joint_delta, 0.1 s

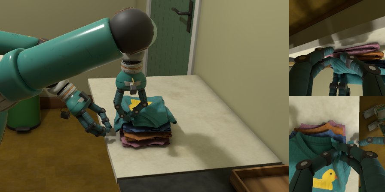R joints 147 71 -117 113 -69 67 87, 483 -188 868, 2 0 -100, -90 44 -1, 0, tips 0 -6 141, 12 9 145, -12 9 145. L joints 97 32 -75 126 -155 77 154, 428 -137 813, 53 -54 -65, 77 63 11, 12, tips 0 15 145, 12 -14 147, -12 -14 147. Torso joints 353. Base. Camera -127 -1062 1418, 55 73 -41, 81 -58 6

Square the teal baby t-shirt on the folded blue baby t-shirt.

R489499510467539521460500t500517491i500484493m500483492 L500500500500500500500499t500500500i500500500m500501499 B500500500
